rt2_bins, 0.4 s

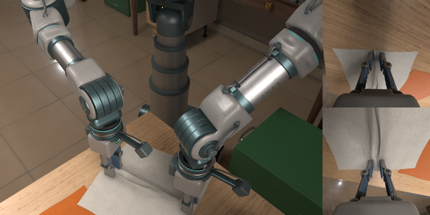R 525 116 776, 0 0 -100, 100 2 0, 18. L 522 315 776, 0 0 -100, 100 1 0, 17. Base. Camera 848 418 1364, -65 -35 -68, -48 88 0

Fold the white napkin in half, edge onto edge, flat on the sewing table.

0 128 128 128 128 128 130 228 128 128 128 128 129 128 230 128 128 128
